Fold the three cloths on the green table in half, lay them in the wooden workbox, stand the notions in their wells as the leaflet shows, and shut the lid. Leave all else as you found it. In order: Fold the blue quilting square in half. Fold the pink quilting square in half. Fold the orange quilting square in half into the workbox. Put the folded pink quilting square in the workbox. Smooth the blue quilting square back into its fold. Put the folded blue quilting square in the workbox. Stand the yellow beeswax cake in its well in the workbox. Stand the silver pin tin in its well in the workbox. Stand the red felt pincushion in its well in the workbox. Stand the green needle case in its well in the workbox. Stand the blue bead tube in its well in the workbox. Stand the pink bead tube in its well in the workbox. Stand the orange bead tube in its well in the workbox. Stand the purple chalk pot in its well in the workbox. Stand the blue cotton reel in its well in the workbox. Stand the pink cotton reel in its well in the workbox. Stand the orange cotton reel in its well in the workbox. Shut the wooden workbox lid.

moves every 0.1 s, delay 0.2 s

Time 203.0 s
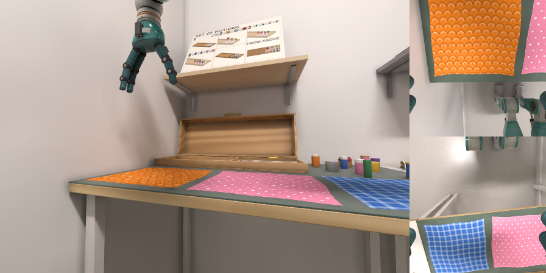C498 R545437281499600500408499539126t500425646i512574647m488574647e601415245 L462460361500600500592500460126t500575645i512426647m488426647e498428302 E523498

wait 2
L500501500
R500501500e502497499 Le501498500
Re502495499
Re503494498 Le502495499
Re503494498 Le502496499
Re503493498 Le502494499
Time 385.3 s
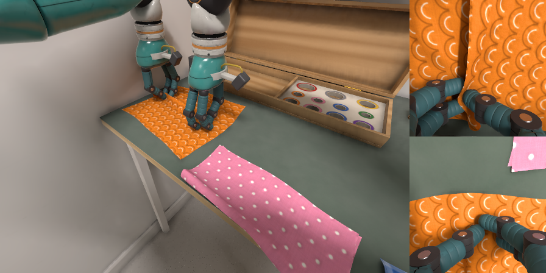C543 R502564334499600500437500422003t500498645i512509647m488527647e552478285 L472564362500600500437500422000t500493641i512479645m488481645e438505295 E510542

R500493501t500476500i500523500m500515500
R500493502m500514500
R501496503i500508500m500509500
R502499504
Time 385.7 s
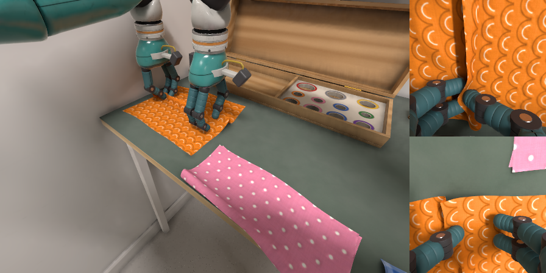C543 R503562334500600500437500422037t500474646i512528646m488527647e553477285 L472564362500600500437500422000t500493641i512480645m488482645e438505295 E510542

R502500504 L500499500
R502500504 L499497500
L500495500
R500500501 L500494500i500504499
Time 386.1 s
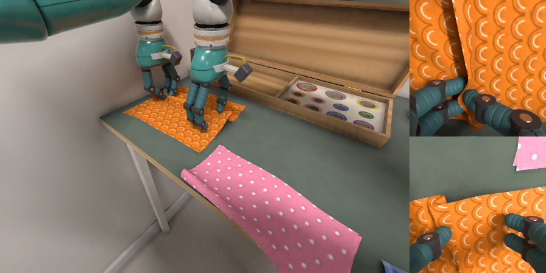C543 R503561336500600500437500422055t500464645i512535646m488535646e552476286 L472564362500600500437500422000t500493641i512480645m488482645e438505295 E510542

L500494500
L500494500
R500501500 L500495500
L500497500
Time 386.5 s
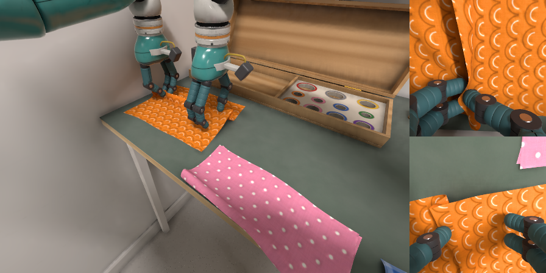C543 R504561336500600500437500422055t500464645i512535646m488535646e552477285 L472561362500600500437500422000t500493642i512481645m488482645e437504295 E510542

hold
L501500500
hold
hold
hold
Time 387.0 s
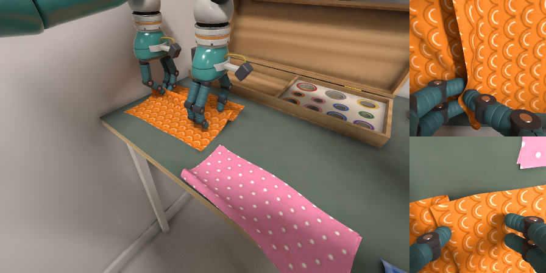C543 R503561336500600500437500422055t500464645i512535646m488535646e552477285 L472560362500600500437500422000t500493642i512481645m488482645e437504295 E510542

hold
hold
L500501499
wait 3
R500497500t500496500i500504500m500504500
R500494500
R500491500
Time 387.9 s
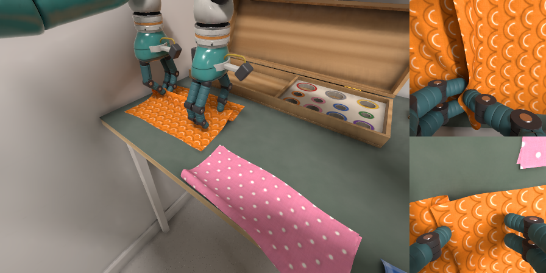C543 R504561336500600500437500422055t500464645i512535646m488535646e552477285 L472560361500600500437500422000t500493642i512481645m488482645e437504295 E510542

R500490500t500498500i500502500
R501490501e500491501
R502491503e499492501
R504493506500498500500e498496501
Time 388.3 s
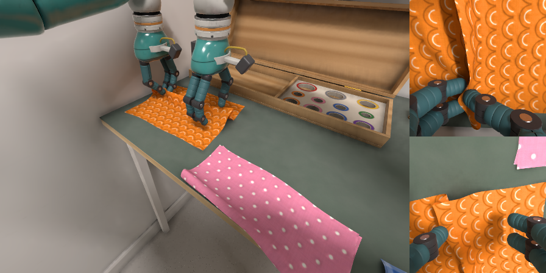C543 R504558336500600500437500422062t500460645i512539646m488539646e553475286 L472560361500600500437500422000t500493642i512481645m488482645e437504295 E510542

R505497508499495500500e497501500
R506498511500494500500
R507500513500495500500
R506503511500496500500
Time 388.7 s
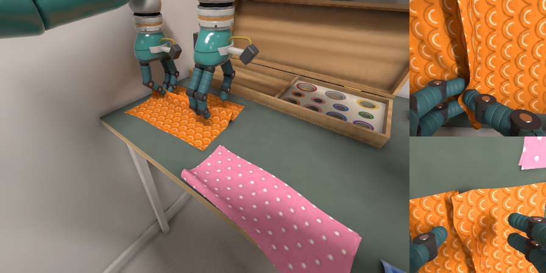C543 R505555339500600500440500420063t500459645i512539646m488539646e552473286 L472560361500600500437500422000t500493642i512481645m488482645e437504295 E510542

R504506508500496500500
R503509505
R501510502
R500511500
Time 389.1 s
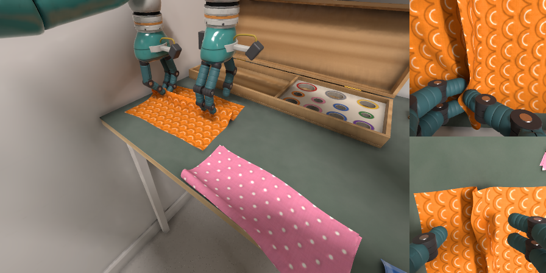C543 R507556343500600500445500416063t500459645i512539646m488539646e549475285 L472560361500600500437500422000t500493642i512481645m488482645e437504295 E510542

R500511500
R500510500
R500507500
R500504500
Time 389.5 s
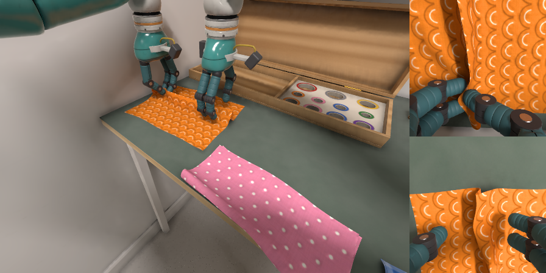C543 R508560344500600500446500416063t500459645i512539646m488539646e547479284 L472560361500600500437500422000t500493642i512481645m488482645e437504295 E510542

hold
hold
hold
R499502499t500505500i500495500m500495500
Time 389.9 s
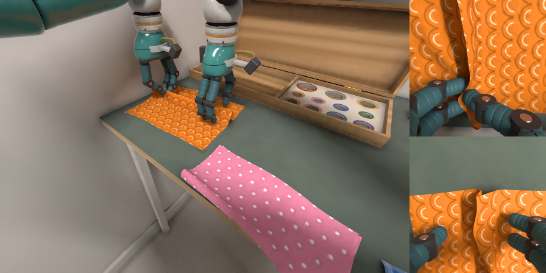C543 R508562344500600500446500416063t500459645i512539646m488539646e546480284 L472560361500600500437500422000t500493642i512481645m488482645e437504295 E510542

R499503499
Rt500505500i500495500m500495500
Rt500505500i500495500m500495500
R500500500t500505500i500495500m500495500
Rt500505500i500495500m500495500
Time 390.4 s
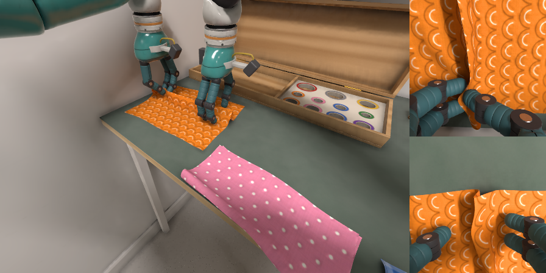C543 R507563344500600500446500416055t500464645i512535646m488535647e546481284 L472560361500600500437500422000t500493642i512481645m488482645e437504295 E510542

Rt500505500i500495500m500495500
Rt500505500i500495500m500495500
Rt500505500i500495500m500495500
Rt500505500i500495500m500495500
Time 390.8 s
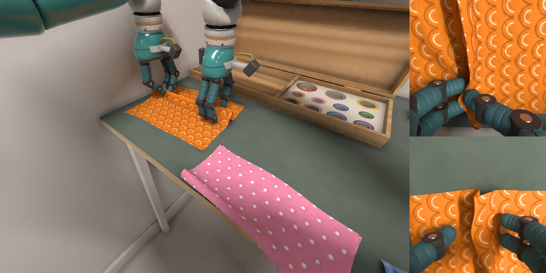C543 R507563344500600500446500416043t500469646i512530646m488529647e546481284 L472560361500600500437500422000t500493642i512481645m488482645e437504295 E510542

Rt500505500i500495500m500495500
Rt500505500i500495500m500495500
Rt500505500i500495500m500495500
Rt500505500i500495500m500495500
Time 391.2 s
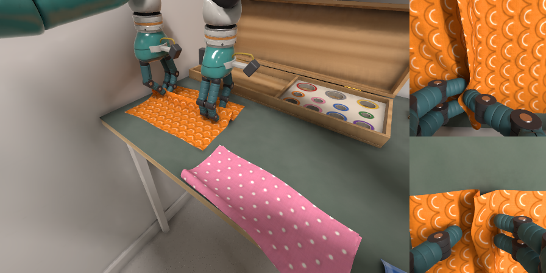C543 R507563344500600500446500416031t500476646i512524646m488524647e546481284 L472560361500600500437500422000t500493642i512481645m488482645e437504295 E510542

Rt500505500i500495500m500495500
Rt500505500i500495500m500495500
Rt500505500i500495500m500495500
Rt500505500i500495500m500495500
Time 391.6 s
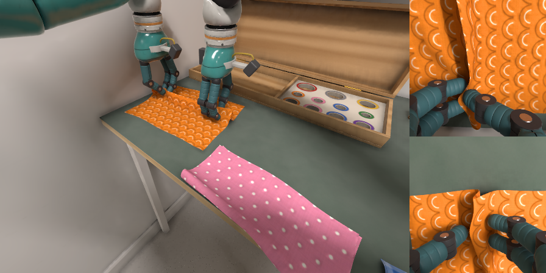C543 R507563344500600500446500416020t500482645i512518646m488518647e546481284 L472560361500600500437500422000t500493642i512481645m488482645e437504295 E510542

Rt500505500i500495500m500495500
Rt500505500i500495500m500495500
Rt500505500i500495500m500495500
Rt500505500i500495500m500495500
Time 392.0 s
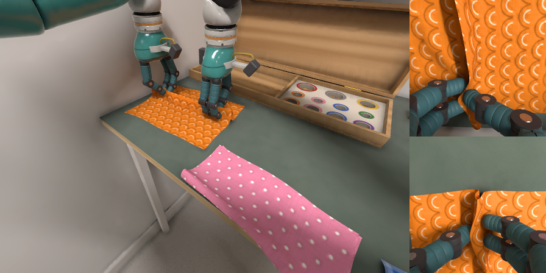C543 R507563344500600500446500416008t500488645i512512647m488512647e546481284 L472560361500600500437500422000t500493642i512481645m488482645e437504295 E510542

Rt500505500i500495500m500495500
Rt500505500i500495500m500494500
Rt500506500i500494500m500494500
Rt500502499i500494499m500493499
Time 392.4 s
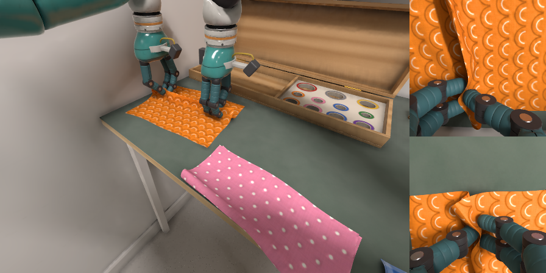C543 R507563344500600500446500416000t500493646i512507647m488508647e546481284 L472560361500600500437500422000t500493642i512481645m488482645e437504295 E510542

Rt500506497i500495498m500494497
Rt500511495i500492496m500490495
Rt500514494i500490496m500489495
hold
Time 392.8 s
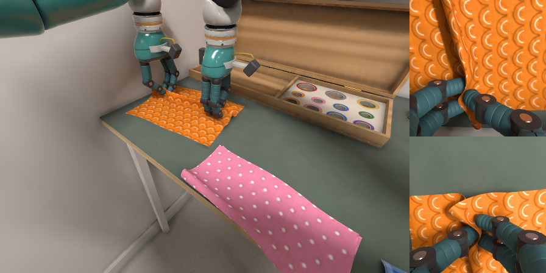C543 R507563344500600500446500416000t500492647i512505648m488506648e546481284 L472560361500600500437500422000t500493642i512481645m488482645e437504295 E510542

hold
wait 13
R500497500500501500500 L501497502
R500493500500502500500 L503494503
R501490500500503500500 L504491503
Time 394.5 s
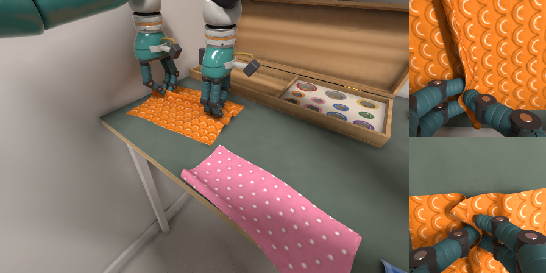C543 R507563344500600500446500416000t500493647i512505648m488506648e546481284 L472560361500600500437500422000t500493642i512481645m488482645e437504295 E510542

R501490499500503500500 L504491503
R501488500500503500500 L504490504
R500487500500504500500 L505489505
R501486501500504500500 L505489505
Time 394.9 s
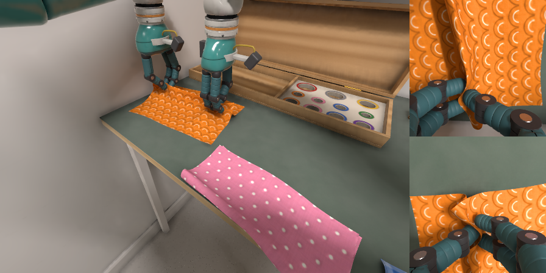C543 R508559343500600500442500418000t500493647i512505648m488506648e548478285 L474556363500600500437500422000t500493642i512481645m488482645e439502296 E510542

R502486501500504500500 L506488505
R503485502501503499500 L506487505501500499500
R504485502502501498500 L506486505503500498500
R505485504503500497500e506484502 L506485505504500497500
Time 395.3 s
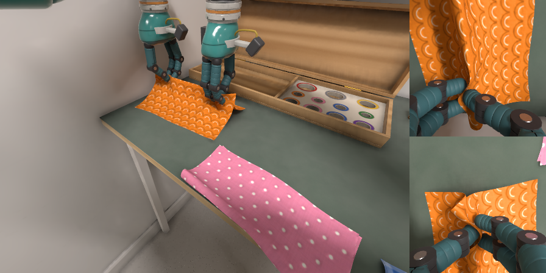C543 R508553344500600501438501422000t500493647i512505648m488506648e550474286 L476551365500600500437500422000t500493642i512481645m488482645e441498298 E510542

R506485505504500497500e505483502 L506485505504500497500
R506484505504500497500 L506485505504500496500
R506483505504500496500 L507483506504500496500
R507485505504500496500 L506486505504500497500
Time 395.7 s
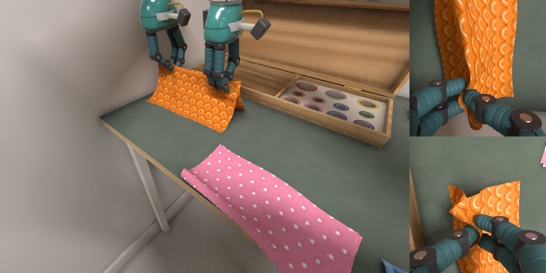C543 R511546346504600506437507422000t500493647i512505648m488506648e553468287 L479545367504600506437507423000t500493642i512481645m488482645e441497299 E510542

R507484506504500496500 L507485506504500497500
R507484506504500496500 L507486506504500496500
R507485506505500496500 L507486506505500496500
R508487507505500496500 L507488507505500496500
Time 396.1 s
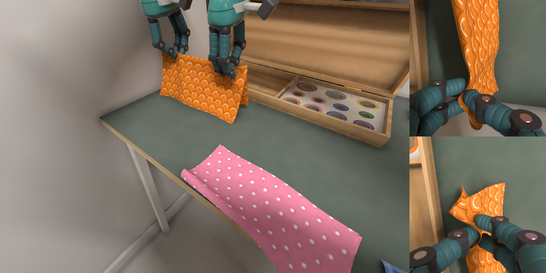C543 R513540348510599512438515423000t500493647i512505648m488506648e555463287 L482538370509599512438515423000t500493642i512481645m488482645e440496299 E510542

R507489507505500496500 L508489508505500496500
R507489508505500496500 L508490508505500496500
R507489508504500496500 L507490508505500496500
R507490507504500497500 L506491507504500496500
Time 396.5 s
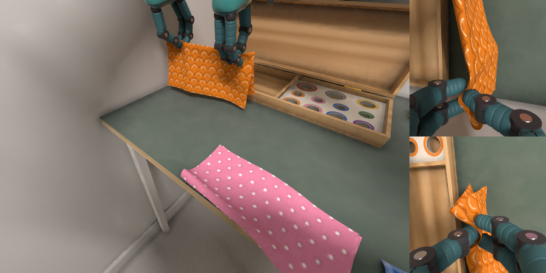C543 R517534352516597519439525425000t500493647i512505648m488506648e556458287 L485533373515597519439524425000t500493642i512481645m488482645e439495300 E510542

R506490507504500497500 L506491507504500497500
R506491506504500497500 L506492506504500497500
R505493505504500497500 L506493506504500497500
R504494505503500497500 L505494505503500497500
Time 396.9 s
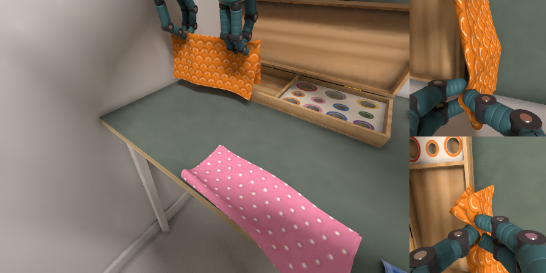C543 R520530355520595525441532426000t500493647i512505648m488506648e556456287 L488529377520595525440532426000t500493642i512481645m488482645e440495300 E510542

R503494504502500498500 L504494504503500498500
R502496502 L503496503
R501499501
hold
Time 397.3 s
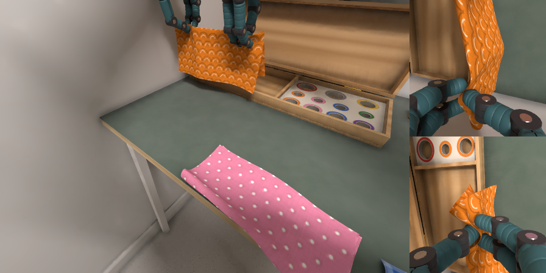C543 R521527357523593529442537428000t500493647i512505648m488506648e556454286 L490526379523593529442537428000t500493642i512481645m488482645e440494300 E510542

hold
hold
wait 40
B508501494
B523502485
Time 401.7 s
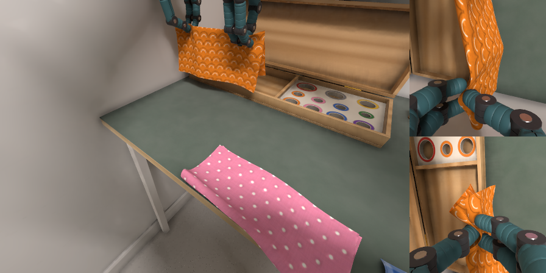C543 R521527357523593529442537428000t500493647i512505648m488506648e556454286 L490526379523593529442537428000t500493642i512481645m488482645e440494300 E510542

B538503476
B545503472
L500504503499500500500 B542503474
B528503483
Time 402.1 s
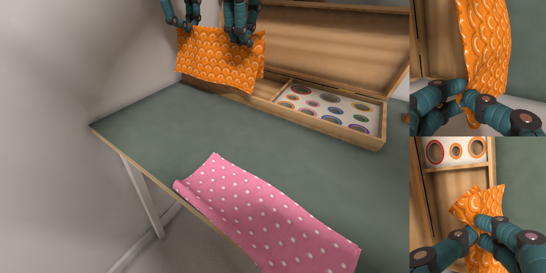C541 R523522360524593529440537429000t500493647i512505648m488506648e557449289 L492521382524593529440538430000t500493642i512481645m488482645e440490306 E510542

L500496496 B511501493
hold
hold
hold
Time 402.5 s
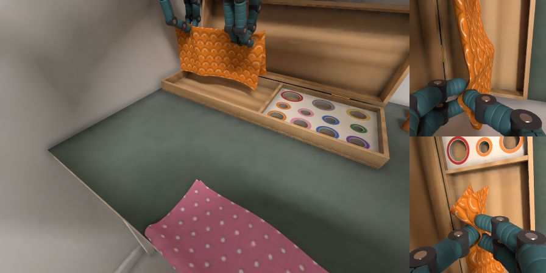C542 R518525355523593528441537428000t500493647i512505648m488506648e552451283 L486524377524593528441537428000t500493642i512481645m488482645e435492298 E510542

hold
hold
hold
L500499499
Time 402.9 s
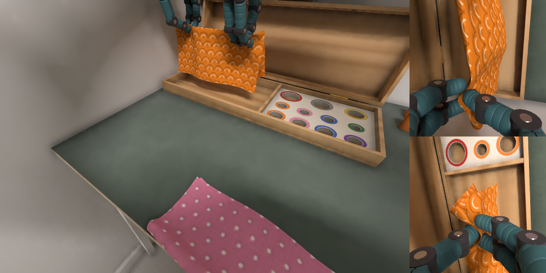C542 R518525355524593528441537428000t500493647i512505648m488506648e552451284 L486524377524593529441537428000t500493642i512481645m488482645e436492299 E510542

hold
hold
R500501500
L500500500
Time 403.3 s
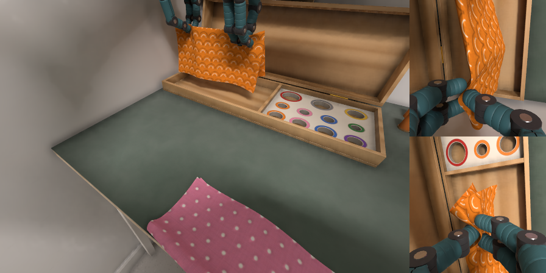C542 R518525355524593529441537428000t500493647i512505648m488506648e552451284 L487524377524593529441537428000t500493642i512481645m488482645e436492299 E510542

hold
hold
hold
hold
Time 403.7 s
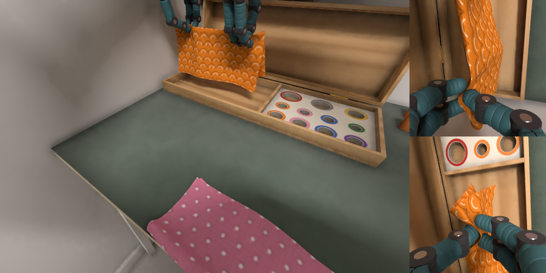C542 R518525355524593529441537428000t500493647i512505648m488506648e552451284 L486524377524593529441537428000t500493642i512481645m488482645e436492299 E510542

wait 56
R502500502501499499500 L502501502501499499500
R504501505502499498500 L503501504502499498500
R506501506503499498500 L504502505503499498500
R506501507503499498500 L505501506503499498500
R507501508504498497500 L506502506504498498500
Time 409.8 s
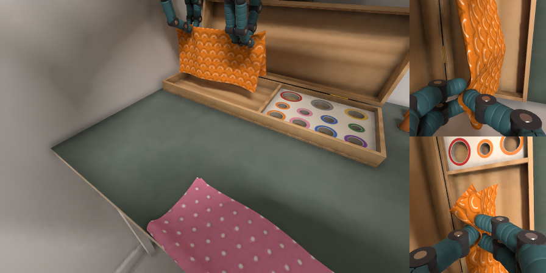C542 R519525356525592530442539428000t500493647i512505648m488506648e552452284 L487524378525592530442539428000t500493642i512481645m488482645e436492298 E510542

R507502508504498497500 L506502507504498497500
R508502509504498497500 L506503507504498497500
R508502509504498497500 L507502508504498497500
R508502510505498497500 L508503508505498497500
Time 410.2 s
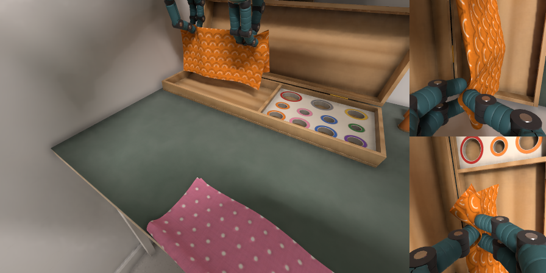C542 R521526359527589536445545429000t500493647i512505648m488506648e552452284 L490525380527589536445545429000t500493642i512481645m488482645e437494298 E510542

R509502510505498497500 L508503509505498496500
R510503511505497496500 L508503509505498496500
R510504512505497496500 L508504510506497496500
R509506512505498496500 L508506511505498497500
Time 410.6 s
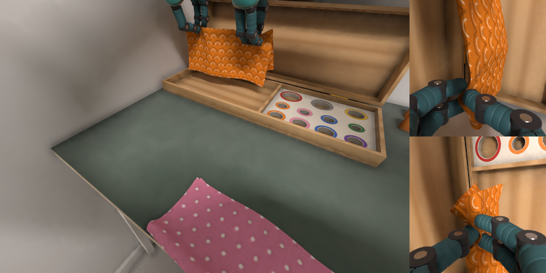C542 R525526363530586542450552431000t500493647i512505648m488506648e553453284 L493526384530585542450552431000t500493642i512481645m488482645e438495297 E510542

R509507512505500497500 L508508511504499497500
R509509512504500497500 L509509512504500497500m500504499
R509511512504500497500 L509512512504500498500
R508512511503500498500 L508512511504500498500
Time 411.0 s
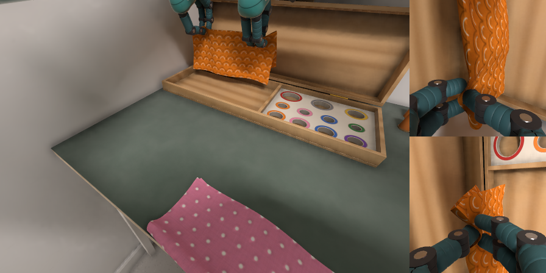C542 R529529369533581549454559434000t500493647i512505648m488506648e553456284 L497528389533581549455559433000t500493642i512481645m488482645e441496297 E510542

R505512508502500499500 L506513508
R502514503500500500500 L501514503500500500500
R498516498497500502500 L499515498497500502500
R495517494495500503500 L495517494495500503500
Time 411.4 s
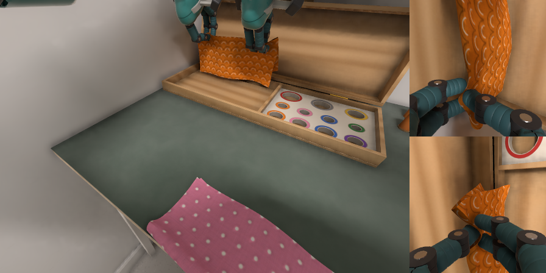C542 R533533373536578552456563436000t500493647i512505648m488506648e550462284 L500534394535577552456563436000t500493642i512481645m488482645e445495297 E510542

R494516492495500504500 L494515491494500504500
R493515491495500504500 L493516490494500504500
R494515490494500504500 L493514490494500504500
R493515490494499504500e498504500 L492514489493500504500
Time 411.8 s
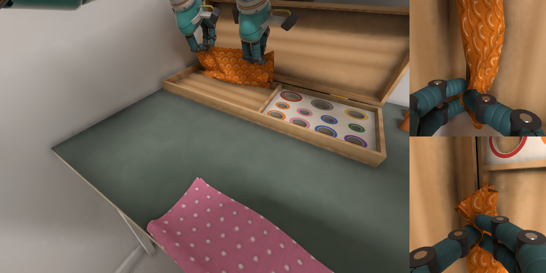C542 R531541371533582548454558433000t500493647i512505648m488506648e549466284 L498540391532582547454557432000t500493642i512481645m488482645e446495297 E510542

R493514490494500505500 L492513489493500505500
R493512490494500505500 L493512490494500505500
R494512490493500504500 L494510490494500504500
R494512490493500504500 L493510489494500504500
